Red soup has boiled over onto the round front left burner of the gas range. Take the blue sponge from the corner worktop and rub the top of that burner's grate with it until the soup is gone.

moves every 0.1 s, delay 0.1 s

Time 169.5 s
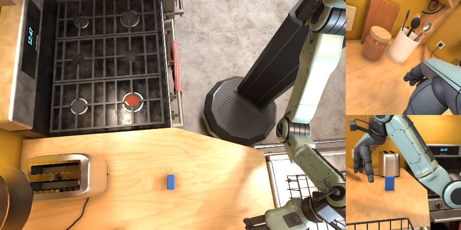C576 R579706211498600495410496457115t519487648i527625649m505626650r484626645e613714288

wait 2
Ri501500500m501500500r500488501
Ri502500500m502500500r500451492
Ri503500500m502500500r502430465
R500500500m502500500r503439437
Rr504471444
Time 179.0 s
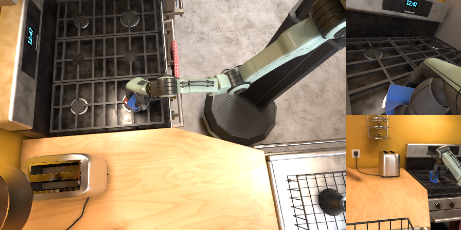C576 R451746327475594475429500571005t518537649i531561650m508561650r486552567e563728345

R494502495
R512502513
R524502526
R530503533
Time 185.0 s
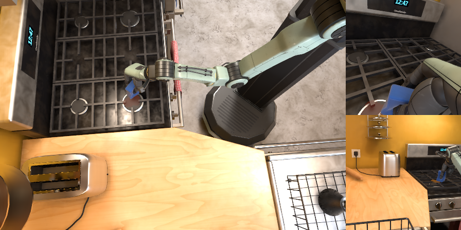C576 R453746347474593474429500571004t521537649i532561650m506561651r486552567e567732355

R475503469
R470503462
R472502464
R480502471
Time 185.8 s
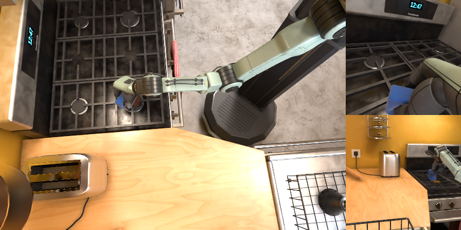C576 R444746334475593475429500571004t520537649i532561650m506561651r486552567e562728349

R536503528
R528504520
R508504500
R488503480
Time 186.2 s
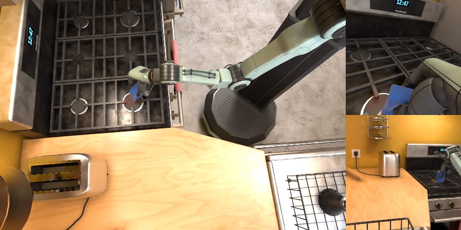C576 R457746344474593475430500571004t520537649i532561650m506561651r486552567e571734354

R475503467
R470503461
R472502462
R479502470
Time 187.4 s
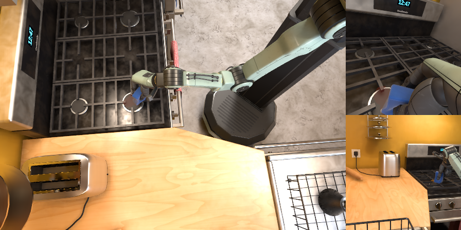C576 R461746339474593475430500571004t520537649i532561650m506561651r486552567e573735352

R477503470
R472503465
R473503467
R479502475
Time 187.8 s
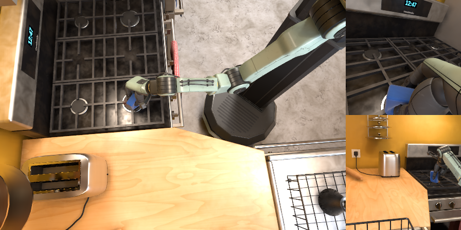C576 R451746327475594475429500571004t519538649i532561650m506560651r486552567e563728345

R497502492
R514502510
R525503522
R530503527
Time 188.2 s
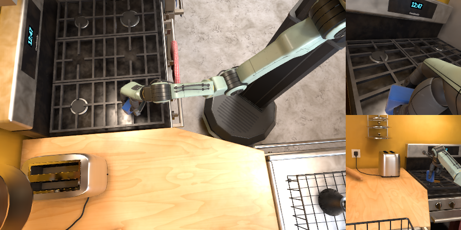C576 R451746327475593475429500571004t520537649i532561650m506561651r486552567e566730347

R528503526
R522503521
R513503512
R505503504
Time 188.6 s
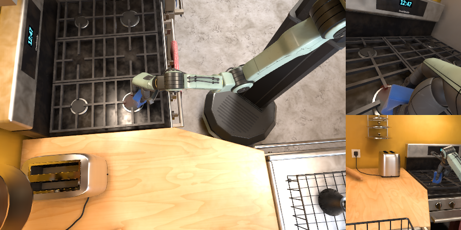C576 R462746337474593475429500571004t521537649i532561650m506561651r486552567e574735352

hold
hold
R501494500i496488495
R502485498t500519495i497493497m501495496r501498503
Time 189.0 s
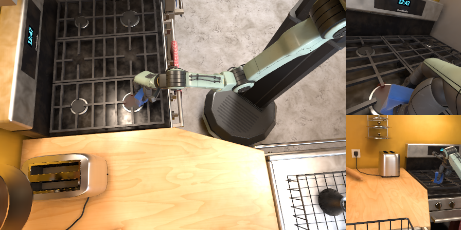C576 R462746337475593475429500571004t521537649i532561650m506561651r486552567e574735351

R503474492t500509498i499504499m502505498r500499506
R505465484500498500500t500503500i499510501m501511499r501497510
R511471471500494500500i499509499m500509499r500499507
R515482459501490500500i498508499m500506499r500499506
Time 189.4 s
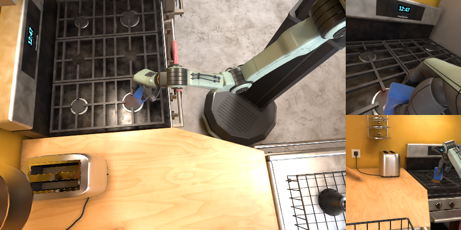C576 R464734332475593474428500569015t520537649i532570651m508571651r487550575e570732348

R517492453500488500500t500504499i498504498r500499503
R518498451500488499500t500505498i498502498
R518500451500487499500i499499498m500498498
R517499451499486500500t500506498i500501499m500499499
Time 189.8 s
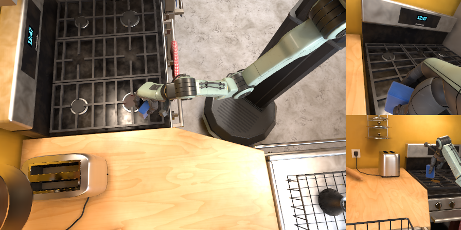C576 R472731311480594471417500555020t520538649i530577650m508577650r487548579e573732341

R518500452499485500500t500510498i500497500m500496499r500500499
R518500452500485500500t501517496i500493499m499492498r500500496
R517500451500485500500t502522493i499488498m499489496
R517500451499486499500r500500496
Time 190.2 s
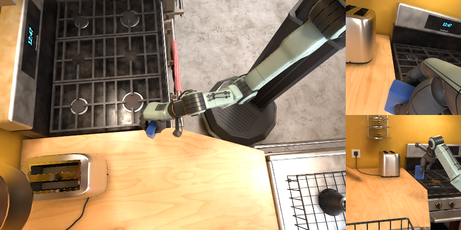C576 R480731289487594468406499535013t520543648i530577650m508575650r487548577e575732335

R518500451499486499500t501515495i499492498r500500497
R517500451499486500500t501512496i499494498m500494498r500500497
R517499451499487500500t500510497r500501497
R518500452499488500500t500508497i500495498m500495498r500501497
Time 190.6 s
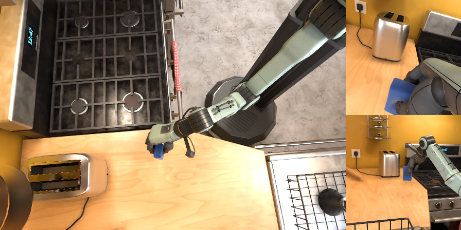C576 R487731270494594466402500517008t521546647i530575650m508574649r487548573e576730329

R517502453499490500500t500507498i500496499m500496498r500501497
R516506457499493500500t500505499m500496499r500501497
R512512466499496500500i500497500m500497499
R508517477t500506498r500501498
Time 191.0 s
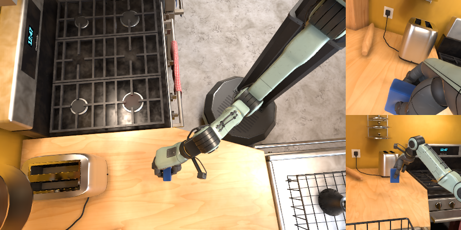C576 R495732249499594465400500502011t520544648i531575650m508574649r487550570e577728322

R504516489t500505498r500502499
R502512497t500504499i499497499m500497499r500501500
R501506500t500503499i499498499m500498499r500500502
Rr500499503
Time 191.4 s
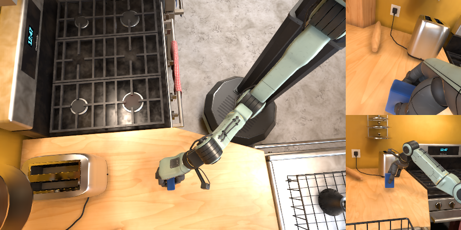C576 R497739242500594465400500501014t520542649i531575650m508575650r487551568e580728321

Rt500504499r500498504
Rt500507498i500497499m500496499r500499503
R499501500t501510498i500495499m499495499r499500500
R500504500500500501500r500501497
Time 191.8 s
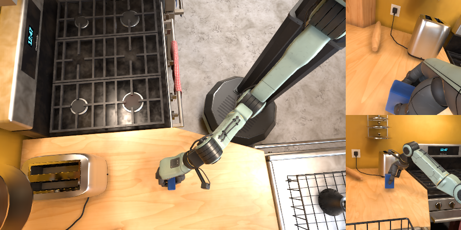C576 R497739242500593464400500501016t520541649i531576650m509576650r487550572e580729321

R501507500500500502500
R501508500500500502500t500507498i499497499m500496498r500501497
R500507500t500505498r500500499
Rt500504499m500497499r500500501
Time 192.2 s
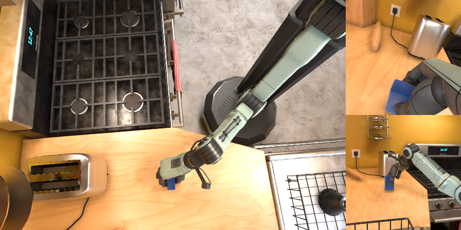C576 R497742242498593464400498501013t520543649i531576650m508575650r486551569e582730322

Rt500503499i500498499r500499503
Rm500498499r500499504
Rt500504499i500498500r500499504
Rt500504499i500498500m500498499r500499503
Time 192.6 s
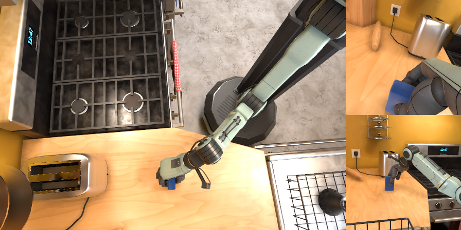C576 R497743242498593464400498501016t520541649i531576650m508575650r486550572e582730322

Rt500497500i500503500m500503500r500499503
Rt500485500i500512500m500513500r500499504
Rt500478500i500517500m500518500r500499505
Rt499479499i500515500m500517499r500500504
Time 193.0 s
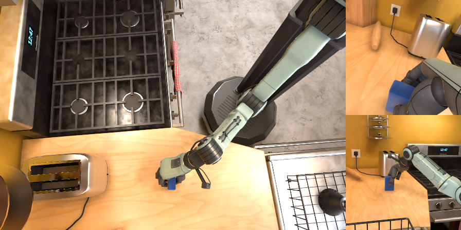C576 R497743242498593464400498501026t520536649i531581650m508580650r486549576e582730322

Rt500488499m500509499
hold
hold
hold
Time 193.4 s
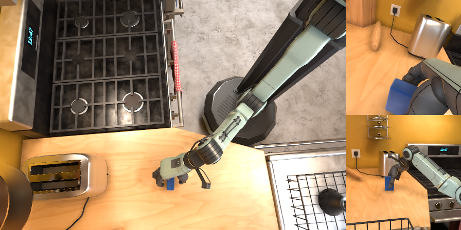C576 R497743242498593464400498501060t520516648i531595650m508596649r486549579e582730322

hold
R500499501
R500492503
R500484506
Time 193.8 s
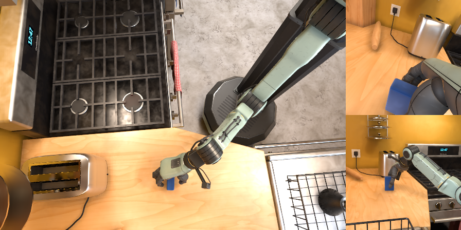C576 R497742243498593464400498501060t520516648i531596650m508596649r486549579e582730322

R500473510
R500464513
R500458515
R500458516501500499500
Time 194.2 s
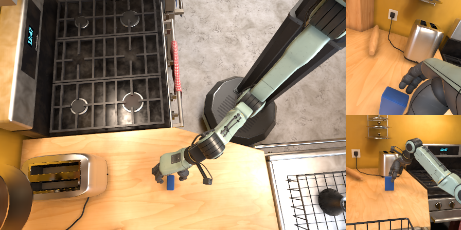C576 R497729247497593464400498501060t520516648i531596650m508596649r486549579e578727321

R499463514501500498500
R499469512
R500477508
R500486505500500499500
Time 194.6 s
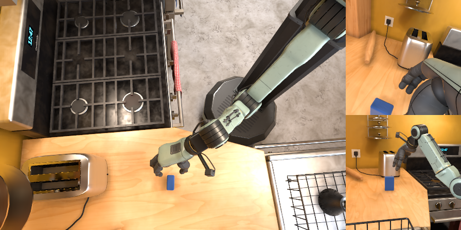C576 R497715253499593465400499501060t520516648i531596650m508596649r486549579e573724319

R500493502
R500498501
hold
hold
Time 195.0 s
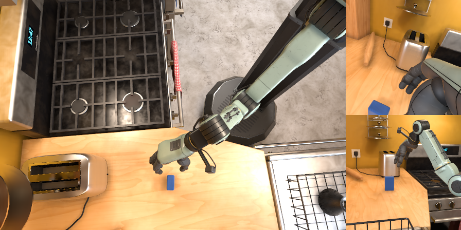C576 R497711254499593464400500501060t520516648i531596650m508596649r486549579e571722318

hold
hold
hold
hold
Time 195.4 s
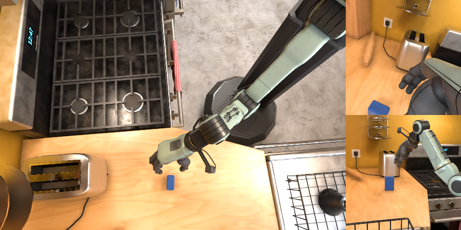C576 R497711254499593465400500501060t520516648i531596650m508596649r486549579e571722318

hold
hold
hold
hold
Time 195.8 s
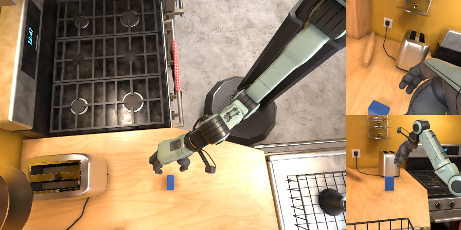C576 R497711254499593465400500501060t520516648i531596650m508596649r486549579e571722318

hold
hold
hold
hold
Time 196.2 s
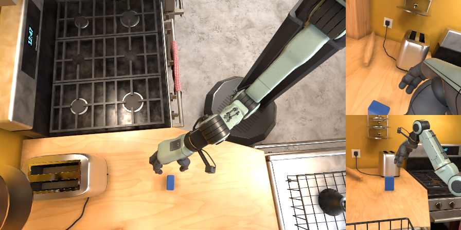C576 R497711254499593465400500501060t520516648i531596650m508596649r486549579e571722318

done
